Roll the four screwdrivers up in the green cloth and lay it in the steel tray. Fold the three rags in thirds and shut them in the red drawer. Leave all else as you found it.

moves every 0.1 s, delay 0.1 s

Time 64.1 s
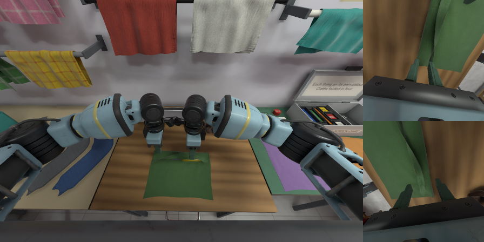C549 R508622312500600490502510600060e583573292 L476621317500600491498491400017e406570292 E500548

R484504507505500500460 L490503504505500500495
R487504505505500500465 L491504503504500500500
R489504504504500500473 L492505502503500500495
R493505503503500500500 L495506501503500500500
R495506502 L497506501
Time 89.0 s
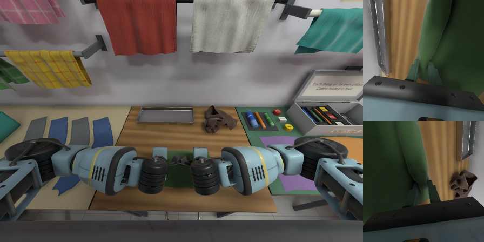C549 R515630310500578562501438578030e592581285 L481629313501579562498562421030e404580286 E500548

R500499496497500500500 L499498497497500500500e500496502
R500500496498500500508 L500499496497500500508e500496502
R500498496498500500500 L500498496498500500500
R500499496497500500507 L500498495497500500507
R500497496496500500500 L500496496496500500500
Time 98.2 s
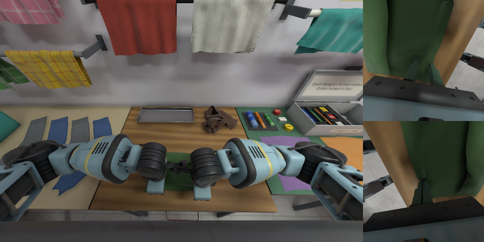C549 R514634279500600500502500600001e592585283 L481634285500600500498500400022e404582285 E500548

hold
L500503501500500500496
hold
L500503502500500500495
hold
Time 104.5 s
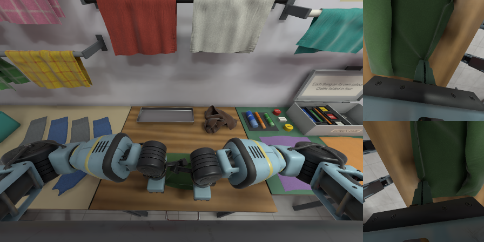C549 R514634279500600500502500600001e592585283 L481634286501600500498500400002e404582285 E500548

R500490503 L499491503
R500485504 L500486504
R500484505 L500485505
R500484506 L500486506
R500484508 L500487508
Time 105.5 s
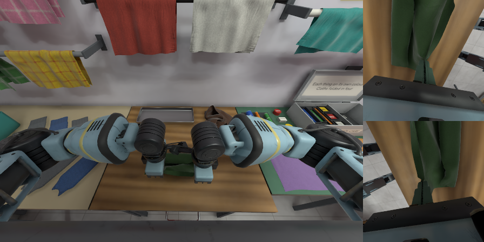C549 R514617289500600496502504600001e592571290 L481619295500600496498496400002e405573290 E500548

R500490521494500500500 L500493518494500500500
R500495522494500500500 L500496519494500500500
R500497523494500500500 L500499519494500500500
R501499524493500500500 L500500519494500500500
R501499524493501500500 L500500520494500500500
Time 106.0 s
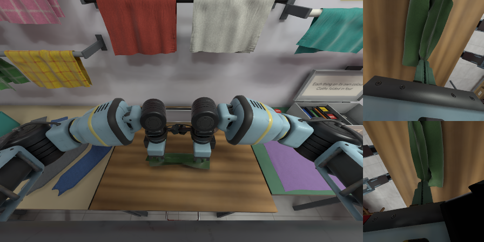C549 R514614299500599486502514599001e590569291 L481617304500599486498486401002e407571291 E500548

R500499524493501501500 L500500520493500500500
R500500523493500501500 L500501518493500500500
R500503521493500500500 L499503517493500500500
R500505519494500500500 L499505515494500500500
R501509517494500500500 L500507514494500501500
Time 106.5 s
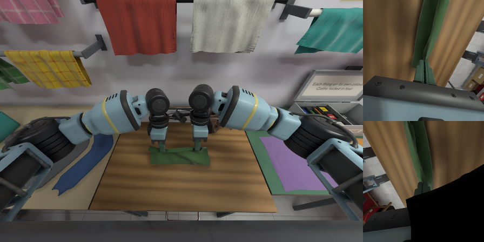C549 R514615312500596473502527596001e586568293 L481617314500596473498473404002e412571293 E500548

R501513516494500500500 L500509513494500501500
R500515514494500500500 L500511511494500500500
R500515512495500500500 L500512509494500500500
R500514509495500500500 L499512507495500500500
R500514508495500500500 L500511506495500500500
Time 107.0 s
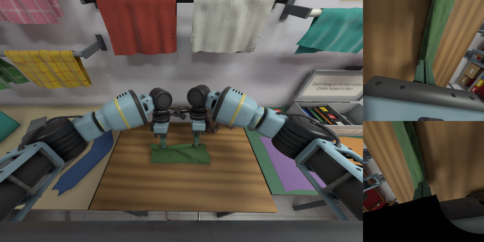C549 R514622319500593462502538593001e579570294 L481623320500593462498462407002e419572295 E500548

R500514507495500500500 L500511505495500500500
R500515506496500500500 L500511504496500500500
R501515504496500500500 L499512503496500500500
R501514503496500500500 L500511502496500500500
R500509502 L500507501
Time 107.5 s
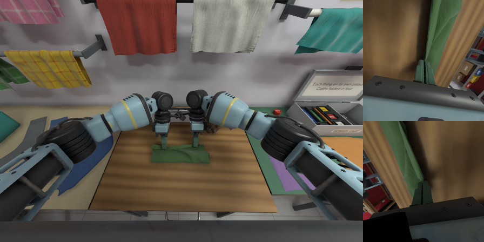C549 R514629322499589454502546589001e572573294 L481629322500589454498454411002e424574295 E500548

hold
hold
hold
R501500498501500500510 L500500498501500500507
R501499495502500500515 L500500497502500500514
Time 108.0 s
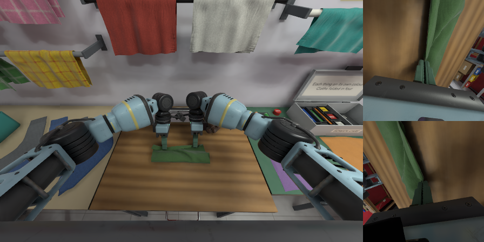C549 R514631323499588453502547588001e570574294 L481630322500588453498453412003e426575295 E500548

R500499494502500500500e509498500 L500500496502500500500
R499499495502500500508 L500500496502500500508
R500499496502500500500 L500500495502500500500
R500499495502500500505 L500500495502500500505
R500500495502500500500 L500500496502500500500
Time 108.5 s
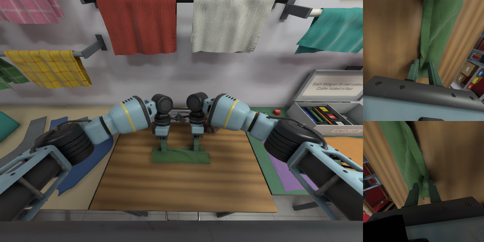C549 R514630320499590457502543590029e574573294 L481630320500590457498457410029e423575294 E500548

R500500497503500500500 L500499497502500500500
R500501500503500500500 L500500500503500500500e496496500
R500501502503500500500 L501501502504500500500
R500502505504500500500 L500501505504500500500
R500502507505500500500 L500503506504500500500
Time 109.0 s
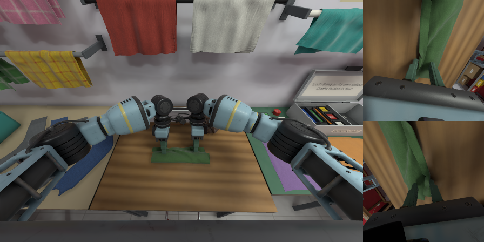C549 R514631320499592462502538592029e577574293 L481630320500593462498462407029e420575294 E500548

R500502507505500500500 L500502508505500500500
R500502507506500500500 L500502507506500500500
R500502506507500500500 L500502507507500500500
R500502506508500500500 L500503506508500500500
R501503506509500499500 L500503505510500500500
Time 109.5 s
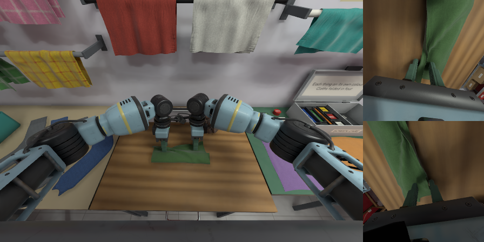C549 R514632324499597474502526597029e579573293 L481631324500597474498474403029e418575294 E500548

R500503506510500499500 L500503505510500500500
R500502505510500500500 L500502506510500500500
R500502506509500500500 L500501506509500500500
R501502508508500500500 L500501508508500500500
R500501510507500500500 L500501510506500500500
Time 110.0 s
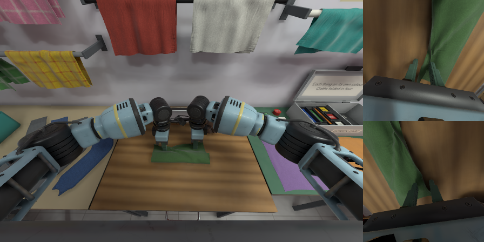C549 R514633326500599490502510599029e581573292 L481632326500599490498490401029e415575293 E500548

R500500511506500500500 L499501511506500500500
R500500511505500500500 L500501511506500500500
R500500509504500500500 L500500509504500500500
R500500507503500500500 L500499507502500500500
R500498503 L500497503501500500500
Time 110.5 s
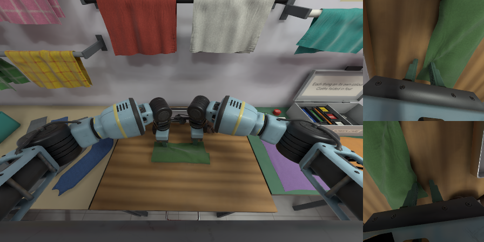C549 R514633332500600499502501600029e582573292 L481633332500600499498499400029e415574293 E500548

R500495499 L500495499
R500490495 L500490495
R500486492 L500486492
R500483489 L500483489
R500483487 L500483487e493491501
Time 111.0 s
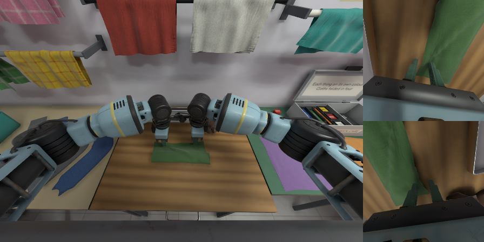C549 R514629330500600500502500600029e583571293 L481628330500600500498500400029e414573293 E500548

R500489491 L500489491
R500496497
hold
hold
R499500490500500500515e504498500 L501500491500500500515
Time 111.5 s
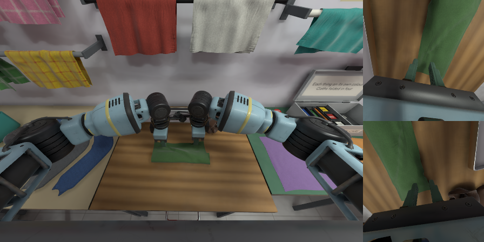C549 R514625327500600500502500600029e585570292 L481624327500600500498500400029e412570293 E500548

R499500480500500500527 L501500483500500500528
R500501477 L501501480
R500502479500500500520 L502501482500500500515
R500503482 L501502484
R500503485500500499503 L501502486500500500503
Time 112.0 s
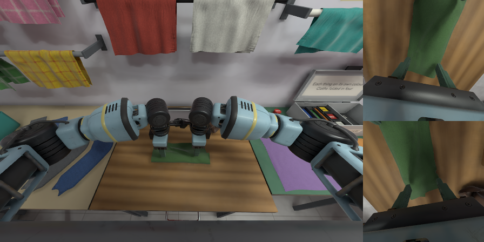C549 R514625317500600500502500600065e588570291 L482624318500600500498500400065e410572292 E500548

R499503487 L501503489
R499503489 L500503491
R500504491 L500504493
R500506493 L500506494
R500508495 L500508495
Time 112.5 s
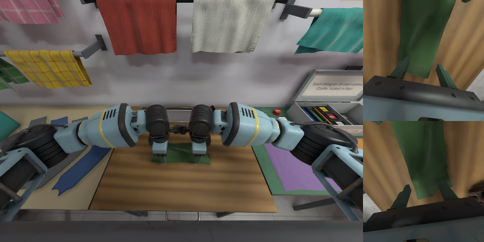C549 R514627311500600500502500600068e589572290 L482626313500600500498500400068e408573291 E500548

R500509497 L500509497
R500508498 L500508499
R500507500 L500508500
R500507500 L500507500
R500507500 L500506500
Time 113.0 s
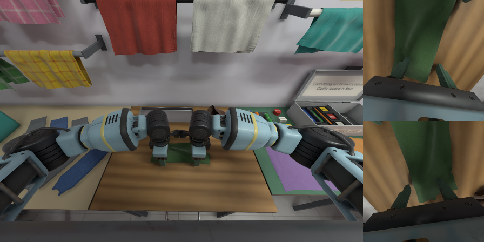C549 R514631310500600500502500600068e590574289 L482630312500600500498500400068e408576290 E500548

R500506500 L501505500
R500505500 L501505499
L500503500
hold
L500500500
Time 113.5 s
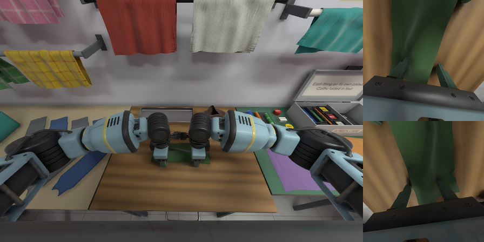C549 R514633310500600500502500600068e589576289 L482633312500600500498500400068e408577289 E500548

hold
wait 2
R500500500500500500497 L500500500500500500497
L500500499
R500500499500500500497
L499500499500500500497
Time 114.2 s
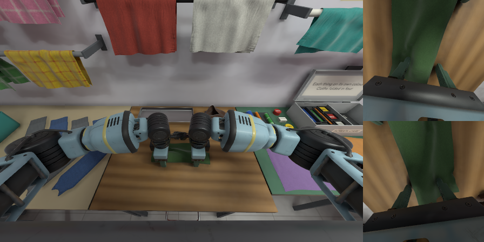C549 R514633310500600500502500600062e589576289 L482633312500600500498500400065e408577289 E500548

R500500499500500500497
L500500500500500500497
R500500500500500500497
L500500500500500500497
R500500500500500500497
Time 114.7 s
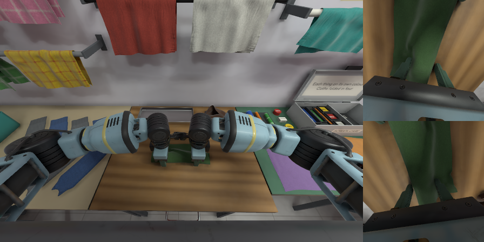C549 R514633309500600500502500600056e589576289 L482633312500600500498500400056e408577289 E500548

L500500500500500500497
R500500500500500500497
L500500500500500500497
R500500500500500500497
L500500500500500500497
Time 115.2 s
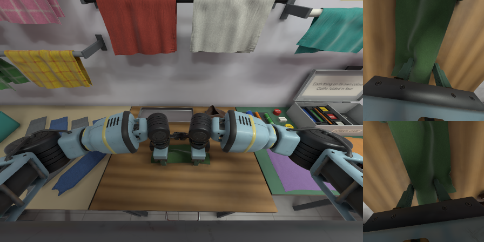C549 R514633309500600500502500600047e590576289 L482633312500600500498500400050e408577289 E500548

R500500500500500500497
L500500500500500500497
R500500500500500500497
L500500499500500500497
R500500500500500500497
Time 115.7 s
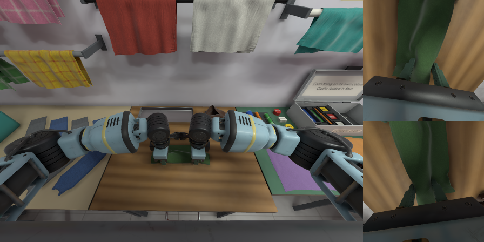C549 R514633309500600500502500600041e590576289 L482633312500600500498500400041e408577289 E500548

L500500500500500500497
R500500500500500500497
L500500500500500500497
R500500500500500500497
L500500500500500500497
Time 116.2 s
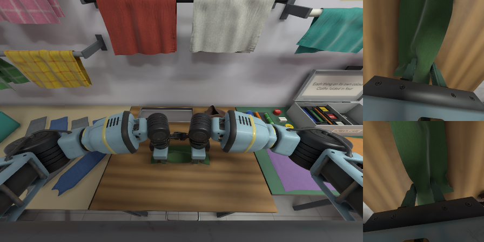C549 R514633309500600500502500600033e590576289 L482633311500600500498500400035e408577289 E500548

R500500500500500500497
L500500500500500500497
R500501500500500500497
hold
R500500499500500500497
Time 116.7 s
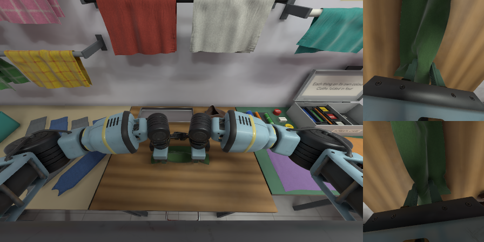C549 R514633309500600500502500600027e590576289 L482633311500600500498500400031e408577289 E500548

hold
R501500500500500500497
hold
R500501500499500500497
hold
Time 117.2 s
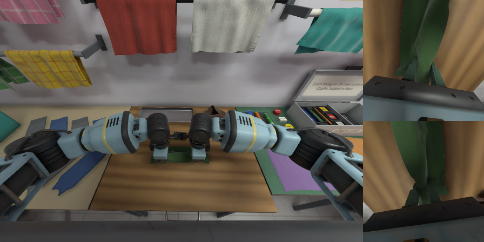C549 R514633309500600501502499600021e590576289 L482632311500600500498500400031e408577289 E500548

R500501500500500500497
hold
hold
hold
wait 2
R500497501 L500497502
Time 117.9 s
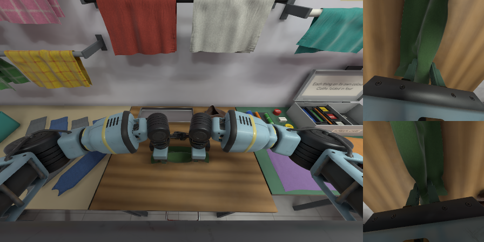C549 R514633310500600501503499600020e590576289 L482632311500600500498500400032e408577289 E500548

R500493503 L500493504
R500488505 L500488505
R500486506500499500497 L500486505
R499484507 L500484506e501488505
R499484507 L500484506
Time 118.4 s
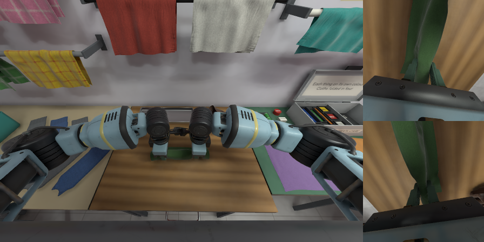C549 R514628312500600500502500600018e590573290 L482627313500600500498500400031e408575290 E500548

R500484506 L501485506
R500485506 L500486505
R500487505e499490503 L500487505
R500490504 L500489504
R500494503 L500494502
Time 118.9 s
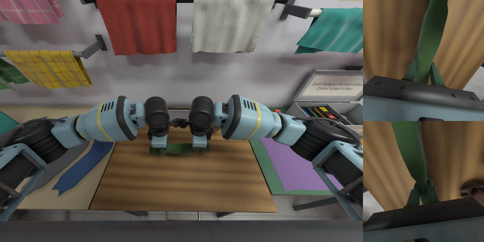C549 R514620315500600500502500600018e589568292 L482619317500600500498500400031e409569293 E500548

hold
hold
hold
hold
hold
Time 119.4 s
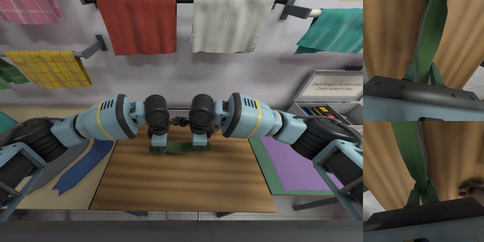C549 R514620315500600500502500600018e589568292 L482619317500600500498500400031e409569293 E500548

B501502500
B503503500
B504504500
B505505500
B506506500
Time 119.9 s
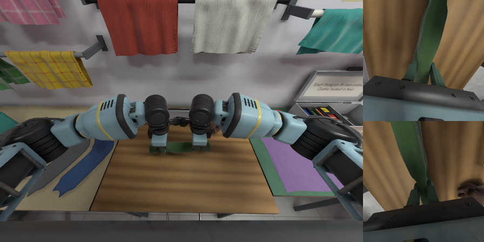C549 R514620315500600500502500600018e589568292 L482619317500600500498500400031e409569292 E500548

L500500500 B507507500
B507507500
B507507500
B507507500
B507507500
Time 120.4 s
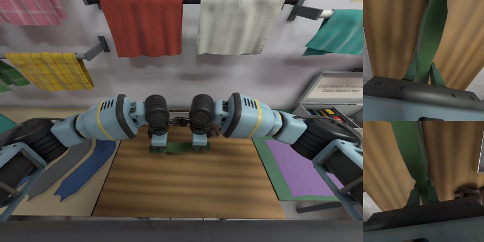C549 R514620315500600500502500600018e589568292 L482619317500600500498500400031e409569293 E500548

B507507500
B507507500
B506506500
B505505499
B504504499
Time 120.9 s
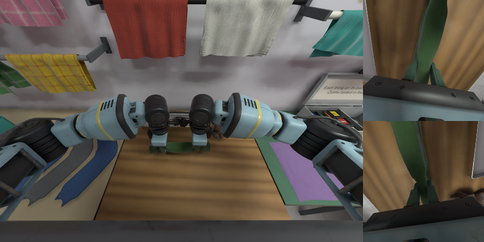C549 R514620315500600500502500600018e589568291 L482619317500600500498500400031e409569292 E500548

B503503500
B502502501
hold
B501501500
B501502499
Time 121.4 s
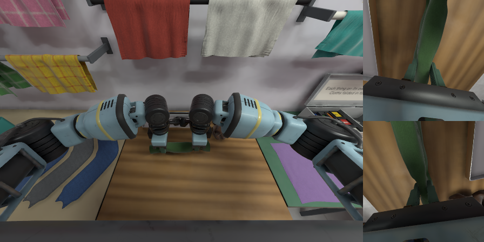C549 R514620315500600500502500600018e589568292 L482619317500600500498500400031e409569293 E500548

B502503500
B504504500
B505505500
B506505500
B506506500
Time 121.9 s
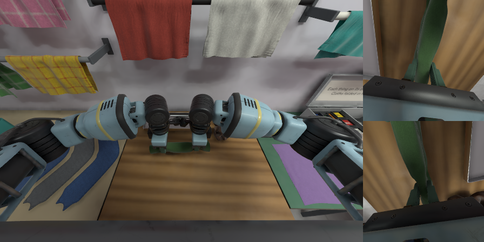C549 R514620315500600500502500600018e589568291 L482619317500600500498500400031e409569292 E500548

B506507500
B507507500
B508507500
B507507500
B507507500
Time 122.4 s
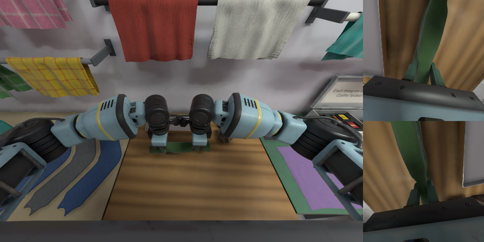C549 R514620315500600500502500600018e589568292 L482619317500600500498500400031e409569292 E500548

B506507500
B506507500
B505506500
B505504499
B503503499
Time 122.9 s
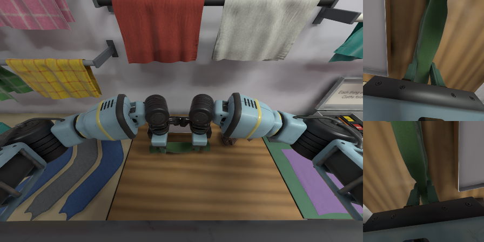C549 R514620315500600500502500600018e589568292 L482619317500600500498500400031e409569293 E500548

B502502500
hold
B501501500
B502502500
B503502500
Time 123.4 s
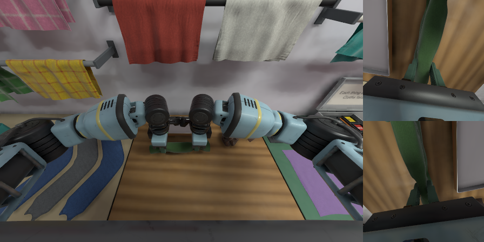C549 R514620315500600500502500600018e589568292 L482619317500600500498500400031e409569293 E500548

hold
hold
hold
hold
hold
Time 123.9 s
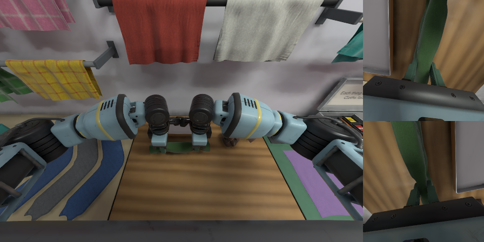C549 R514620315500600500502500600018e589568292 L482619317500600500498500400031e409569293 E500548

hold
hold
R500500502 L500500502
R499502514 L499502514
R498504526 L498504526
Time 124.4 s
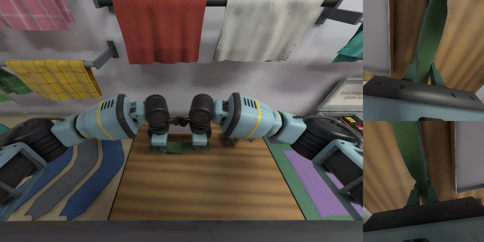C549 R514620316500600500501500600018e589568292 L482619318500600500498500400031e409569293 E500548

R498504531 L498505531
R499504530 L498504530
R499504527 L499504527
R499504525 L499504525
R500504523 L499504523
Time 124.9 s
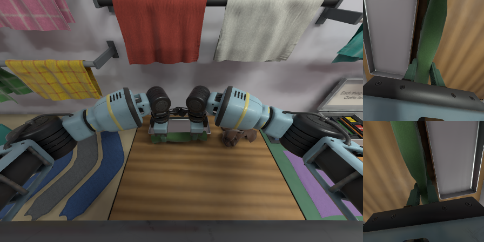C549 R513623333501600500502500600018e581567294 L481622334500600500498500400031e415569295 E500548

R500504522 L499504522
R500505520 L500505520
R500504518 L500505518
R501504517 L500505517
R500504516 L500504516
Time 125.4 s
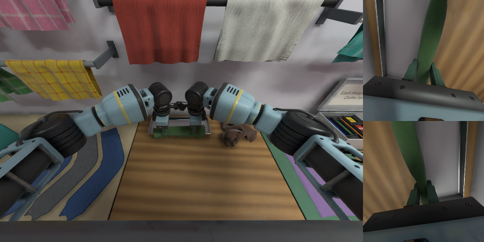C549 R513625343501600500501500600018e576567295 L481624344500600500498500400031e420568296 E500548

R500505515501500501500 L500505515501500500500
R500505514502500501500 L500505514503500500500
R501505512504500500500 L500505512504500500500
R500505511504500500500 L500505510504500500500
R500505509504500500500 L500506509504500500500
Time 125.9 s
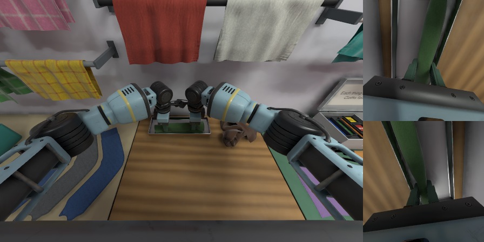C549 R513628351500600504501496600018e571567296 L481627352500600505498505400031e425569297 E500548

R500505508504500500500 L500506508503500500500
R500505507503500500500 L500505507503500500500
R500506507503500500500e498498501 L500505507503500500500
R500506506503501500500 L500505506503500500500
R501505505503501500500 L500505505503500500500
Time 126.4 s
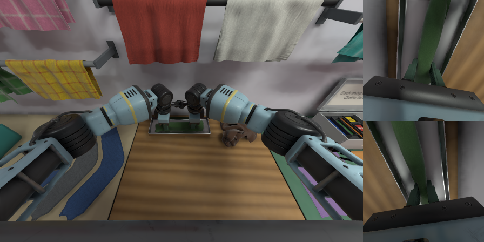C549 R513631354500600510501490600018e570568296 L481630356500600509498509400031e426569297 E500548

R501505504503500500500 L500505504503500500500e499499500
R500505503503500500500 L500506503503500500500
R500504502
hold
hold
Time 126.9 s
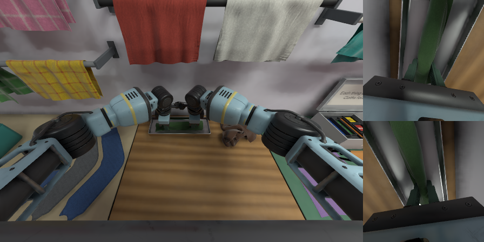C549 R513632356500599514502486599019e571568296 L481631358501599514498514401031e426570297 E500548

hold
hold
hold
R500501500 L500500500
R500498500 L500498500
